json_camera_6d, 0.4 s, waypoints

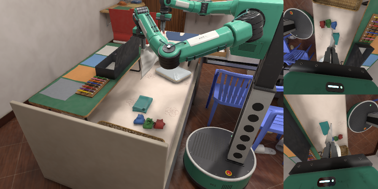R 162 -505 1575, -6 89 45, 91 23 -34, 4. L 9 -303 1277, 5 74 67, -91 -24 33, 4. Base. Camera 1150, 0 -82 -57
{"right": {"position": [0.162, -0.505, 1.575], "rotation": [0.406, -0.394, 0.825, 0.912, 0.234, -0.337], "gripper": 0.004}, "left": {"position": [0.009, -0.303, 1.277], "rotation": [-0.403, 0.631, -0.663, -0.914, -0.239, 0.329], "gripper": 0.004}, "base": [0.000, 0.000, 0.000]}

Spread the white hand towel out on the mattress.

{"right": {"position": [0.161, -0.504, 1.574], "rotation": [0.407, -0.395, 0.824, 0.912, 0.234, -0.338], "gripper": 0.004}, "left": {"position": [0.008, -0.302, 1.276], "rotation": [-0.404, 0.633, -0.661, -0.913, -0.239, 0.330], "gripper": 0.004}, "base": [0.000, 0.000, 0.000]}
